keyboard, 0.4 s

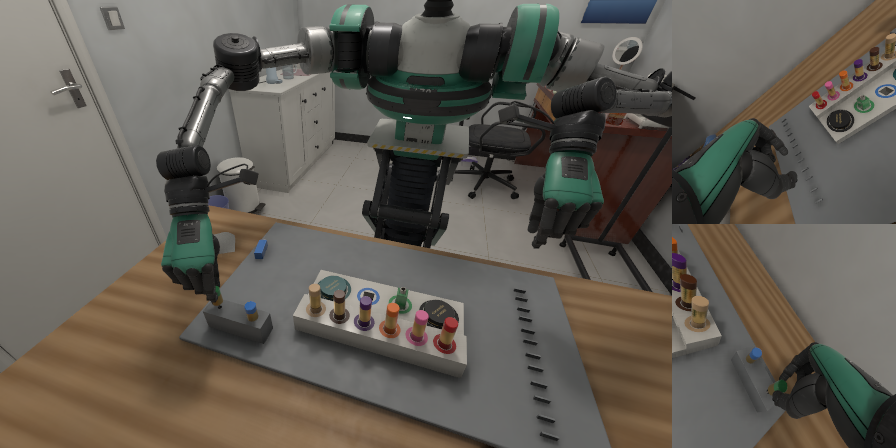R -218 408 369, 0 100 0, 20 0 -98, 5, tips 15 33 124, 15 63 125, 7 44 63, -10 41 57, -21 41 52. L 342 321 414, 0 100 1, 31 -1 95, 15, tips 15 -26 125, 16 -68 126, 6 -43 74, -10 -40 66, -21 -39 60. Base. Camera 1292, 0 59 81, 100 0 0

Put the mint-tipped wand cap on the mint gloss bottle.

R> d11 r47 w1 q5 x5 middle 0 1 -1 ring -1 2 -1
